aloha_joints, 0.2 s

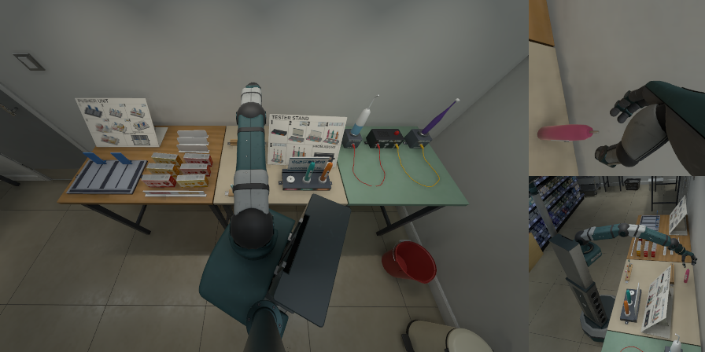R joints 62 72 43 23 -35, 432 -712 200, -22 -32 -92, 82 -57 0, 50, tips 15 14 124, 24 79 125, 6 79 126. Torso joints 777. Base. Head -64 57. Camera -29 110 895, 24 -48 -84, -90 -44 0
[1.080, 1.250, 0.752, 0.396, -0.611, 0.52, 0.015, 0.014, 0.124, 0.024, 0.079, 0.125, 0.006, 0.079, 0.126, 0.777, 0.000, 0.000, 0.000, -1.114, 1.002]

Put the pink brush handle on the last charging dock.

[1.081, 1.271, 0.747, 0.379, -0.612, 0.53, 0.015, 0.014, 0.124, 0.024, 0.079, 0.125, 0.006, 0.079, 0.126, 0.777, 0.000, 0.000, 0.000, -1.113, 1.002]
